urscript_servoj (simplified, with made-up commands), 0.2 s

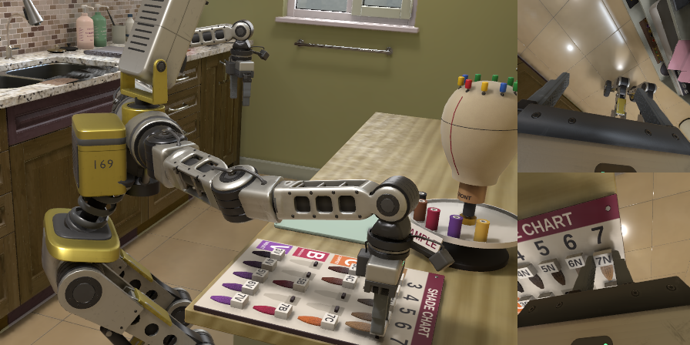R joints 95 81 -71 33 -110 103 -10, 282 -742 40, 0 0 -100, -65 -76 0, 29. L joints 148 57 -128 93 119 -102 29, 405 343 180, 0 0 -100, 0 -100 0, 110. Torso joints 222. Base. Camera -238 -1503 568, 35 89 -31, 94 -35 5
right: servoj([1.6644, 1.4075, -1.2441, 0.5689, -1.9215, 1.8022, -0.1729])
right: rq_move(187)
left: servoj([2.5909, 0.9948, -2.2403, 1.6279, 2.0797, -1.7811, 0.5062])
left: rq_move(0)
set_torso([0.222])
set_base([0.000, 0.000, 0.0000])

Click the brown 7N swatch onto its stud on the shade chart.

right: servoj([1.5965, 1.4247, -1.2519, 0.5880, -1.8566, 1.7597, -0.1580])
right: rq_move(255)
left: servoj([2.5898, 0.9924, -2.2401, 1.6270, 2.0803, -1.7806, 0.5071])
set_base([0.000, 0.000, -0.0002])
